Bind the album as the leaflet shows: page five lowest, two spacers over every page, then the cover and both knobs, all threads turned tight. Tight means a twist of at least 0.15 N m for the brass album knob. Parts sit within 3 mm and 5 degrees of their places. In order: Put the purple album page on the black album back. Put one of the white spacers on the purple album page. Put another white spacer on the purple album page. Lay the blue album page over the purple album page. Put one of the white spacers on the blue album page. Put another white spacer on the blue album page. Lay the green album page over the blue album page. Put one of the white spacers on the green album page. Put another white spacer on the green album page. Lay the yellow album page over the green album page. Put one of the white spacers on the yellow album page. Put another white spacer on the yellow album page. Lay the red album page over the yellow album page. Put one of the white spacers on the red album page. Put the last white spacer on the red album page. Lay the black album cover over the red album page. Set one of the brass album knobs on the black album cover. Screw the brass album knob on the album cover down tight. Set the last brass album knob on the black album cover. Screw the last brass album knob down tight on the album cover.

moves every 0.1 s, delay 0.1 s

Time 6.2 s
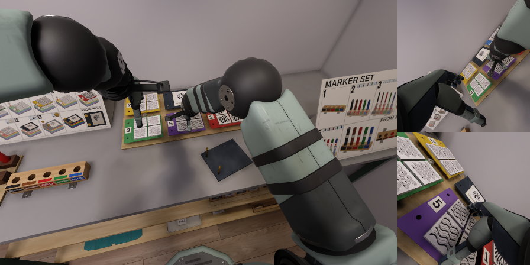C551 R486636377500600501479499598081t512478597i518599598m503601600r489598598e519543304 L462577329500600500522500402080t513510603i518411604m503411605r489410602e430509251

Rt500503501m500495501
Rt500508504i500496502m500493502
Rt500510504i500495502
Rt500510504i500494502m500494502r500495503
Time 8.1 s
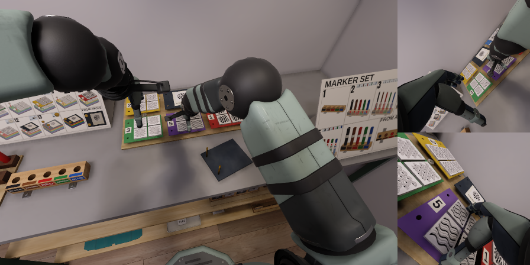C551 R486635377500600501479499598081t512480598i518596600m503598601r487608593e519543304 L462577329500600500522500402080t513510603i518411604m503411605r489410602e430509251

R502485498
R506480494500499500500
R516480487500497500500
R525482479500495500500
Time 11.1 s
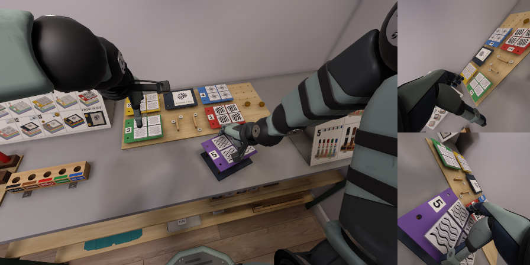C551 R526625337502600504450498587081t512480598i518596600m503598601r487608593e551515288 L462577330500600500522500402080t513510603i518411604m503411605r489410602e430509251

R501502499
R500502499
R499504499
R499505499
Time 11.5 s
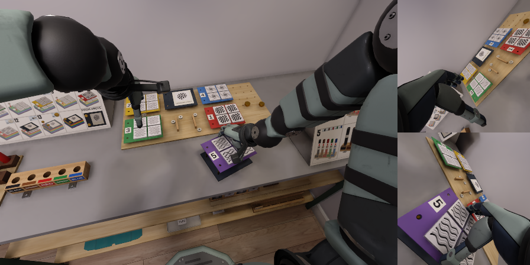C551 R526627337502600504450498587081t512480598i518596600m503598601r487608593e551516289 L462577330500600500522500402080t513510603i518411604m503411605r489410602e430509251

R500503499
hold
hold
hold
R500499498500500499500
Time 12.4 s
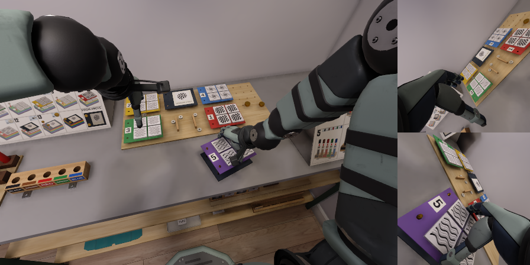C551 R526628337504600505450498587081t512480598i518596600m503598601r487608593e550516290 L462577330500600500522500402080t513510603i518411604m503411605r489410602e430509251

R500504499
hold
hold
hold
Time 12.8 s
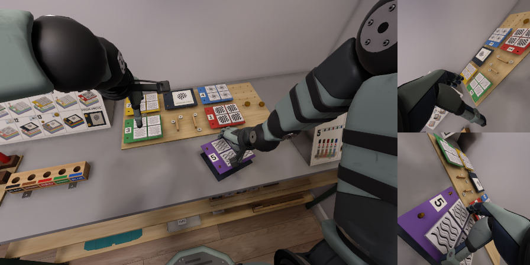C551 R526629337503600505450498587081t512480598i517596600m504598601r487608593e550517291 L462577330500600500522500402080t513510603i518411604m503411605r489410602e430509251

R499496499502500497500
R499494499504500494500
R499495499503500495500
R499498499
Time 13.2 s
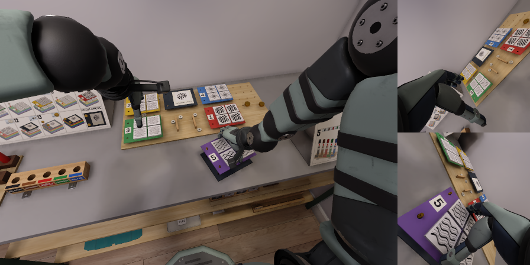C551 R526628337509599508450497586081t512480598i517596600m503598601r487608593e545516289 L462577330500600500522500402080t513510603i518411604m503411605r489410602e430509251

R500501499
R501502499
R500503499
R500503499
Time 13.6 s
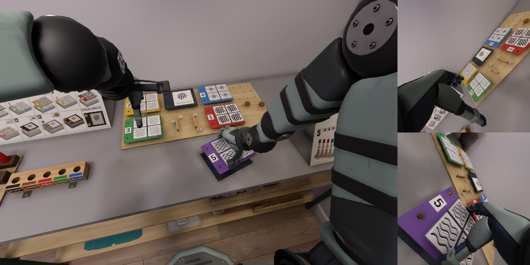C551 R526629337509599508450498586081t512480598i517596600m503598601r487608593e544516289 L462577330500600500522500402080t513510603i518411604m503411605r489410602e430509251

hold
hold
hold
R500508499
R500517499
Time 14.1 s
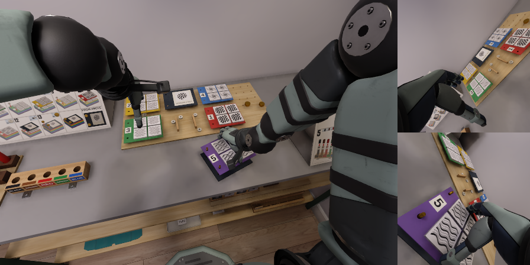C551 R526630337509599508450497586081t512480598i517596600m503598601r487608593e544518291 L462577330500600500522500402080t513510603i518411604m503411605r489410602e430509251

R500521500
R500519500
R500514499
R500508498
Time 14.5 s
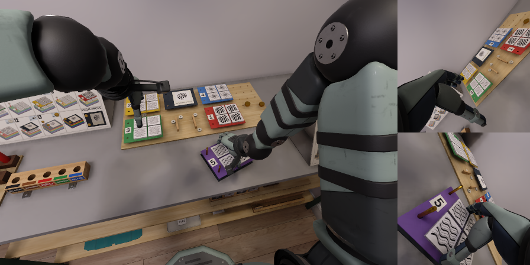C551 R526639337509599508450498586081t512480598i517596600m504598601r487608593e543524298 L462577330500600500522500402080t513510603i518411604m503411605r489410602e430509251

hold
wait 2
Rt500507503i500496502m500496501r500503498
Rt500502501i500499500m500499500r500501499
Rt500499500i500500499m500501500
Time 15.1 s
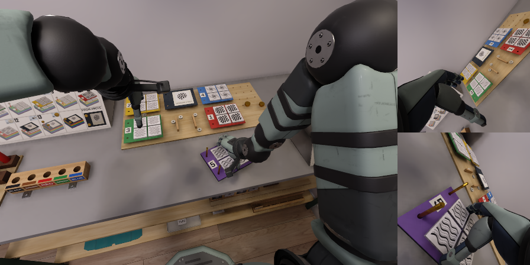C551 R526640337509599508450498586081t513480598i517596600m504598601r487610592e543525299 L462577329500600500522500402080t513510603i518411604m503411605r489410602e430509251

Rt499499499i500501499m500501499
Rt499499499m500501499
Rt500499499i500502500m500502499r500501499
Rt501496498i500504498m500505497r501502498
Rt501495497i500506496m500507495r501500498
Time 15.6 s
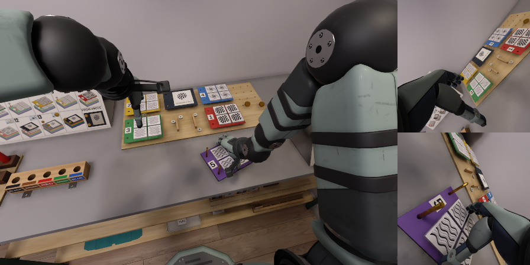C551 R526640337509599508450497586081t512478597i518598599m504600600r487610591e543525299 L462577330500600500522500402080t513510603i518411604m503411605r489410602e430509251

Ri500505496m500505496r502497500
Rr501496501
Ri500502499m500500499
hold
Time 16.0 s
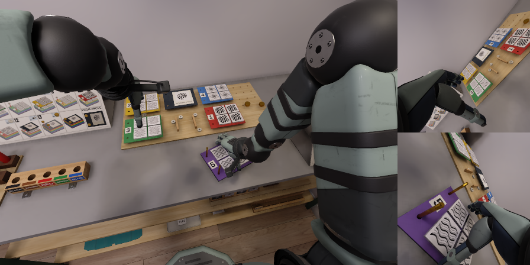C551 R526640337509599508450498586081t513474594i518605595m504605595r489606592e543525299 L462577330500600500522500402080t513510603i518411604m503411605r489410602e430509251

Rr500499501
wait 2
R500490499
R500481499
R500474499
R500470499
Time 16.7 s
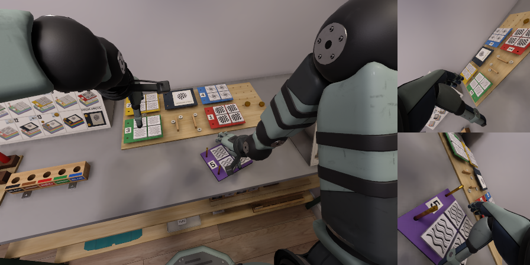C551 R526633337509599508450497586081t513474594i518605595m504605595r489606592e544519293 L462577329500600500522500402080t513510603i518411604m503411605r489410602e430509251

R500471499
R500475499
R500485500
hold
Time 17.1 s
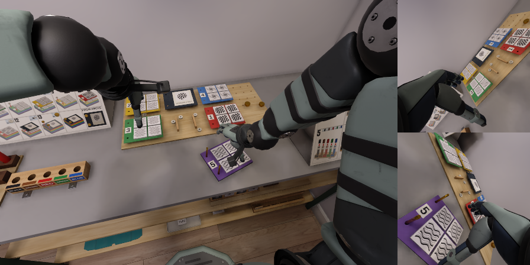C551 R526623337509599508450497586081t513474594i518605595m504605595r489606592e545513284 L462577330500600500522500402080t513510603i518411604m503411605r489410602e430509251

hold
hold
hold
Rt500502501i499498501m500494502r500498501
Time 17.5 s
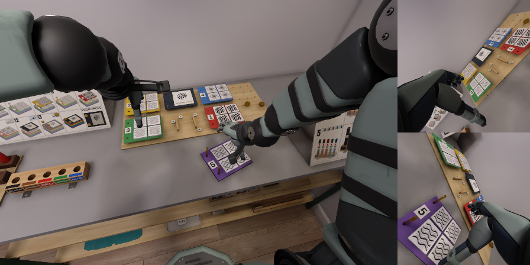C551 R526623337509599508450498586081t513474594i518605595m504605595r489606592e545513284 L462577330500600500522500402080t513510603i518411604m503411605r489410602e430509251

Rt501506505i498493505m500469503r500480506
Rt500511508i496488508m500443487r501445498
Rt500513507i496487507m501444471r502436475
Rt501510505m503466467r502454461
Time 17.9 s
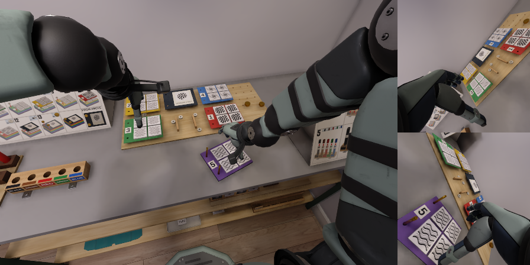C551 R526623337509599508450498586075t513484601i514594602m504549584r490551589e545513284 L462577330500600500522500402080t513510603i518411604m503411605r489410602e430509251

Rt500506502r502482470
hold
Rm500499497r500499494
Ri500503499m500500498r500500495
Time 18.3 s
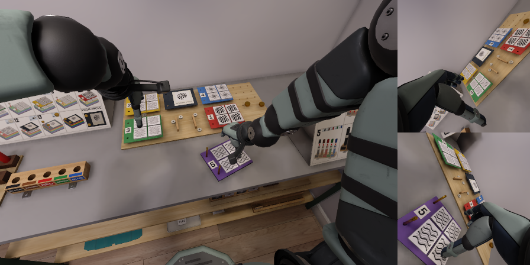C551 R526623337509599508450498586059t513490603i513586605m505536564r492533559e545513284 L462577330500600500522500402080t513510603i518411604m503411605r489410602e430509251

hold
R499499499t499505501i500498500
R493501507500502501500t500509499i500494500
R486504517500505502500t500511495i500491496
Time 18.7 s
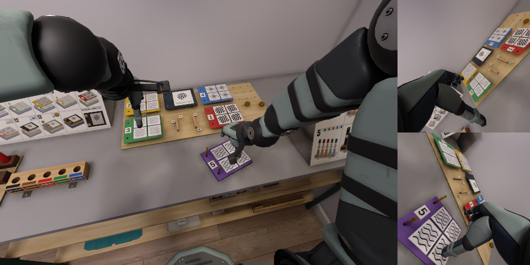C551 R524623339509599508451497587053t513495604i513583606m505537562r492534555e544513285 L462577330500600500522500402080t513510603i518411604m503411605r489410602e430509251

R479507525500508503500t500512490i500491491
R474508531500511503500t500511489i500492488
R471510535501514504500t500511492i500492490
R470512536501515505500t501510496i501491495
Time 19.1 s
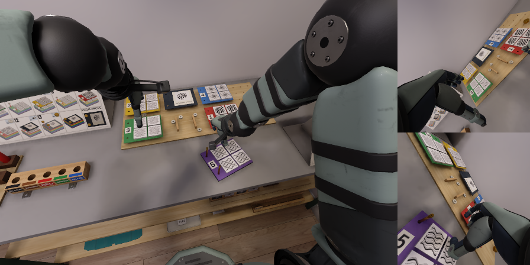C551 R513627352505600507466495594031t513510592i513570593m505537562r492534555e533520291 L462577330500600500522500402080t513510603i518411604m503411605r489410602e430509251

R472512534501513505500t500505499i500497500
R475511530501511504500t500503499i501496499m500500499r500500499
R480509524501509503500t500501499i500497499m499500500r500501500
R484507518500507502500t500498500i500498499r500500501
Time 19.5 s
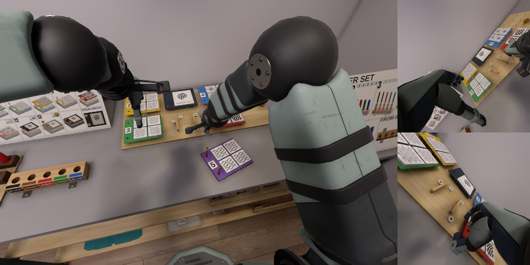C551 R502632365500600507483493598022t514516591i514564592m505537562r492534555e524531298 L462577329500600500522500402080t513510603i518411604m503411605r489410602e430509251

R491504510t500501499i500497499m500500499r500500499
R498501503501501501500t500499500i500498500m501500500r500499500
Ri500499500r500500501
Rt500502500i500497500m500500499r500500499
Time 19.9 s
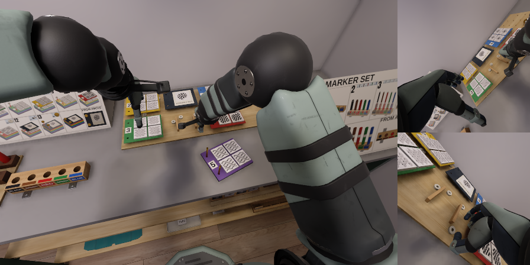C551 R499633369498600507487493599021t514515590i514562591m506537562r492533555e523533299 L462577329500600500522500402080t513510603i518411604m503411605r489410602e430509251

Rt500502500i500499500m500500501r500501500
Rt500501500i500499500m500500501
Rt500501500i500501500r500500501
hold
R501499499
hold
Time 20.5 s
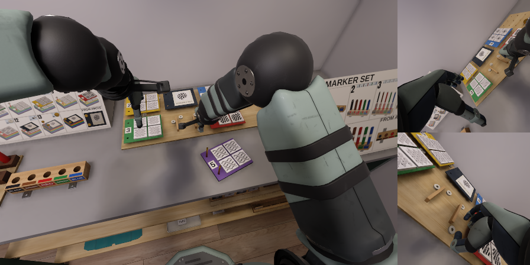C551 R500633369498600507487492599019t513518590i514561591m506537563r492534556e523533299 L462577329500600500522500402080t513510603i518411604m503411605r489410602e430509251

hold
R501509499499500499500
R501518499
R501518500e502515511
R501515500e508512512
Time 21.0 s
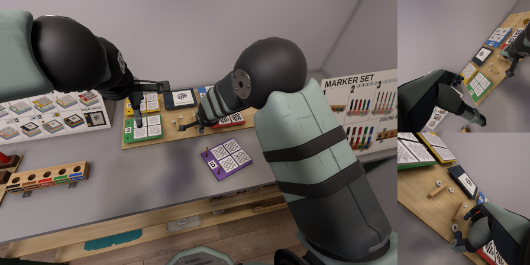C551 R500638369499600506487494599019t513518590i514561591m506537563r492534556e523537302 L462577329500600500522500402080t513510603i518411604m503411605r489410602e430509251

R501511499500500500500e506510509
R501507498
hold
R500502499
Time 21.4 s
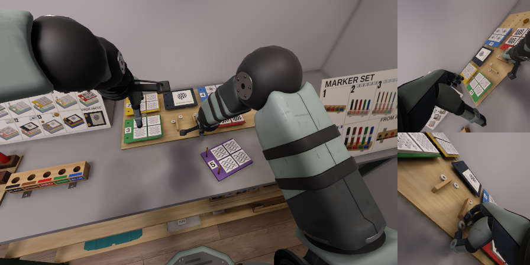C551 R500642369499600506487494599018t513518590i514561591m506537563r492534556e524540305 L462576329500600500522500402080t513510603i518411604m503411605r489410602e430509251

hold
Rt501499501
Rt501501501i500499500
Rt501504501i500495500
Rt501508501i501492501
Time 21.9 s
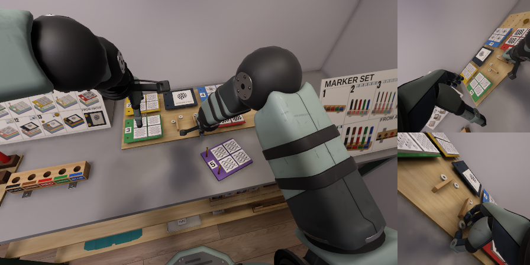C551 R500642369499600506487494599017t513518590i514559591m506537563r492534556e525540305 L462576330500600500522500402080t513510603i518411604m503411605r489410602e430509251

Rt501509501i500495501
Rt501502501i501495500
Rt501500500
hold
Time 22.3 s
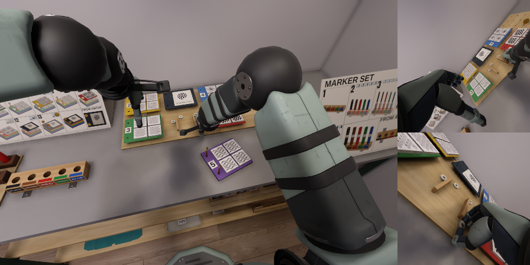C551 R500642369499600506487494599008t514524590i515552592m506537563r492534556e525540305 L462577330500600500522500402080t513510603i518411604m503411605r489410602e430509251

Rt500502501
hold
Rt500501500i500497499m500500499r500500499
Rt500502499i500496498m500500497r500500497
hold
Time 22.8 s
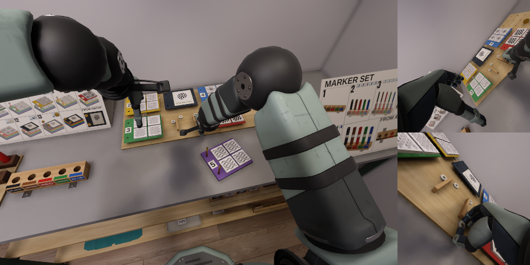C551 R500642369499600506487494599006t514525589i515551591m506537561r492534554e525540305 L462576330500600500522500402080t513510603i518411604m503411605r489410602e430509251

Rt501503500i501496499m500500497r500500498
Rt501503500m500500497r500500498
Rr500500498
Rm500500498r500499499
Rt500502500
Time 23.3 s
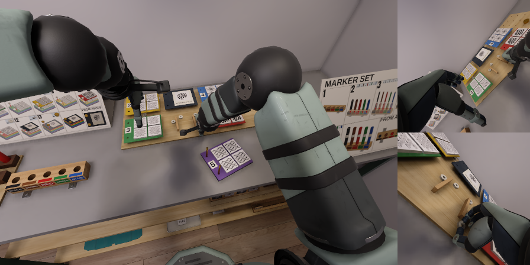C551 R500642369499600506487494599006t514526590i515551591m506537557r492533551e525540305 L462576330500600500522500402080t513510603i518411604m503411605r489410602e430509251

Rr500499499
Rr500499499
hold
Rr500499499
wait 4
R500497498
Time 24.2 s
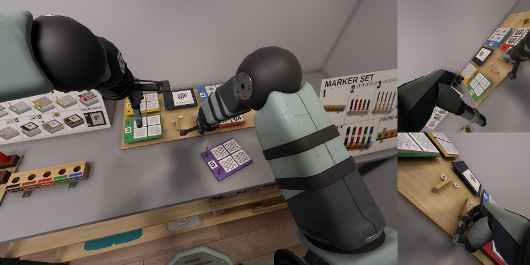C551 R500642369499600506487494599006t514526590i515551591m506537557r492532550e525540305 L462576330500600500522500402080t513510603i518411604m503411605r489410602e430509251

R500492499
R500484500
R500479497500499500500
R502475488500496500500
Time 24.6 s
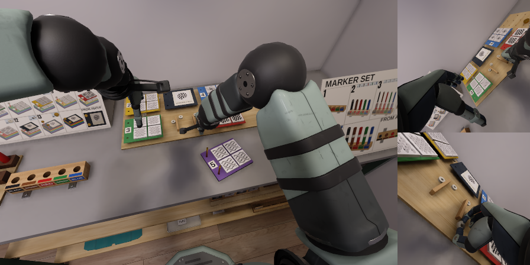C552 R500638369499600506487494599006t514525590i515551592m506537557r492532550e526535302 L462577329500600500522500402080t513510603i518411604m503411605r489410602e430509250

R505474478499492500500
R509478466498487500500
R511484456498483499500
R511490454498483499500
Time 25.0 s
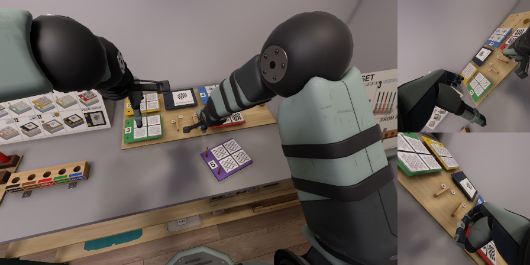C551 R503628357499600504471496596006t514525591i515551592m506537557r492532550e533523294 L462576329500600500522500402080t513510603i518411604m503411605r489410602e430509251

R510494458498485500500
R508496465498488500500
R507498474498492500500
R504499486499496500500
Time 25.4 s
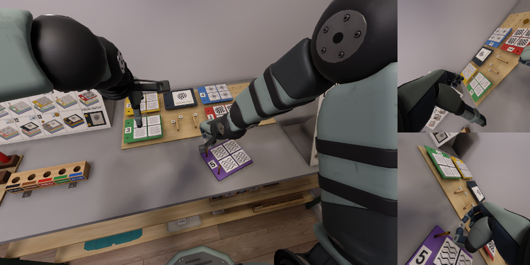C551 R507626340499600502452498588006t514525591i515551592m506537557r492532550e540517290 L462576330500600500522500402080t513510603i518411604m503411605r489410602e430509251

hold
R500500499
R500500499
hold
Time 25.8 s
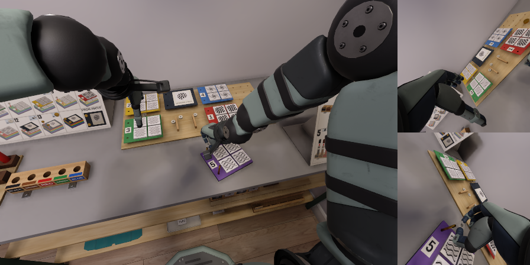C551 R508626338499600501450498587006t514525591i515551592m506537557r492532550e541517289 L462577330500600500522500402080t513510603i518411604m503411605r489410602e430509251

R498500497499500499500
R496501496
R497503498
R499505499
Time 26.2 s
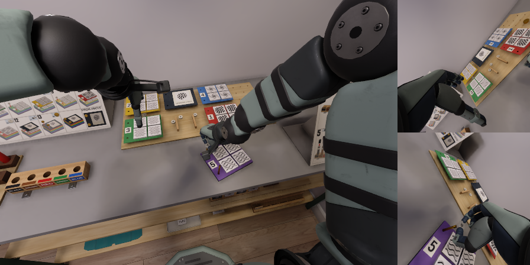C551 R506626337500600500450500587006t514525591i515551592m506537557r492532550e539517289 L462576330500600500522500402080t513510603i518411604m503411605r489410602e430509251

R501506499
R501507499
R500511499
R500515499
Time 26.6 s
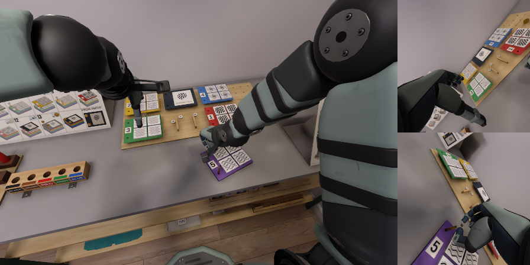C551 R507630337500600500450500587006t514525591i515551592m506537557r492532550e538519292 L462576330500600500522500402080t513510603i518411604m503411605r489410602e430509251

R500517499
R500517499500501500500
R500517499
R500516499
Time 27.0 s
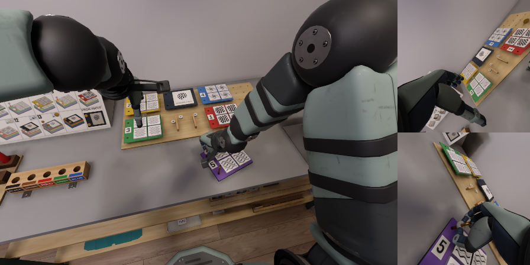C551 R506637337500600500451500587006t514525591i516550591m506537557r492532550e536525298 L462577330500600500522500402080t513510603i518411604m503411605r489410602e430509251

R501512499
R501507499
R500503499
hold
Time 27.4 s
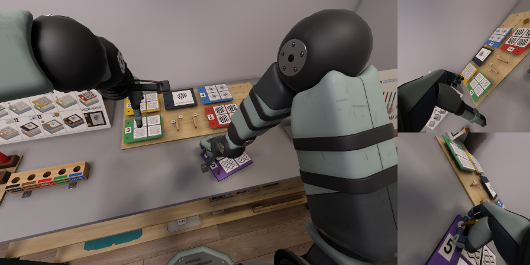C551 R507642337500600500451500587006t514525591i516550591m506537557r492532550e535528300 L462577329500600500522500402080t513510603i518411604m503411605r489410602e430509251

hold
Rt500502499i500498499
Rt500501500i500499500
Rt500499500i500501500
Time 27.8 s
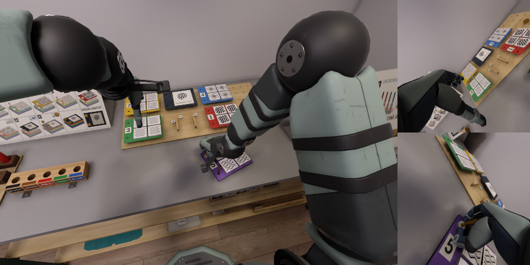C551 R507642337500600500451500587006t514525590i515550591m506537557r492532550e535528300 L462576329500600500522500402080t513510603i518411604m503411605r489410602e430509251

hold
Rt500499500i500501500
Rt500498500i500501500
Rt500496500i500504500
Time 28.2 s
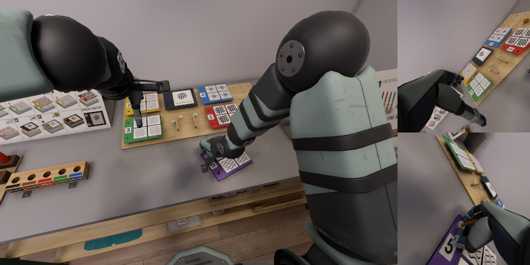C551 R507642337500600500451500587008t514523591i515552591m506537557r492532550e535528300 L462576330500600500522500402080t513510603i518411604m503411605r489410602e430509251

Rt499494500i499508500m500500502r500501502
Rt500497500i499509500m500500504r500501504
Ri498508500m500500504
Rt500501500m500500503r500501503
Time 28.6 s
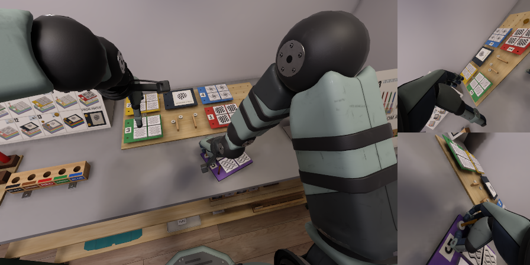C551 R507642337500600500451500587017t514519591i514560591m506537560r492533553e535528300 L462576330500600500522500402080t513510603i518411604m503411605r489410602e430509251

Rt500501500m500500502r500501502
Rr500501502
Ri499500501
Ri499499501
R500498499t500498500i499501501
